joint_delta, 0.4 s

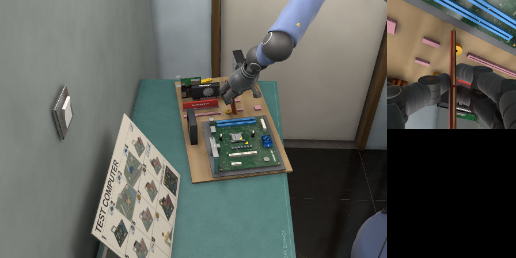R joints 134 8 -133 99 -73 16 131, 838 -122 900, 29 -40 -87, 81 59 0, 1, tips 0 -11 176, 15 12 178, -15 13 177. Torso joints 424. Base. Camera 830 1218 1939, 8 -74 -67, -100 -9 -3

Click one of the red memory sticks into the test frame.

R539404453601484398636499t500519490i500484493m500484493 B500500500
